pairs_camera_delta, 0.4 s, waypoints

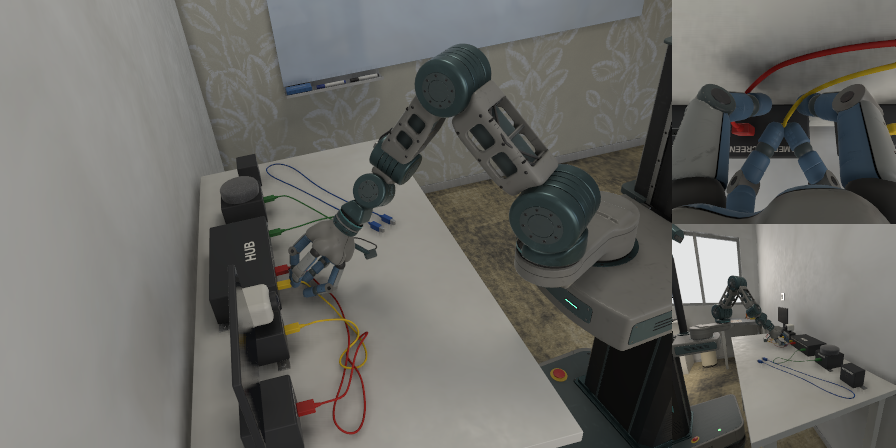R -79 122 1131, -60 72 35, -42 9 -90, 24, tips 0 -30 157, 30 0 157, 0 12 155, -12 0 155. Base. Camera 778, -13 -81 -57

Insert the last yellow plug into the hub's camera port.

position x=-7 y=-4 z=-8 rotation rx=+0.1 ry=-0.7 rz=+0.4 grip=+14 thumb thumb_x=+0 thumb_y=+3 thumb_z=+0 index index_x=-3 index_y=+0 index_z=+0 middle middle_x=+0 middle_y=+17 middle_z=+2 ring ring_x=-17 ring_y=+0 ring_z=+2
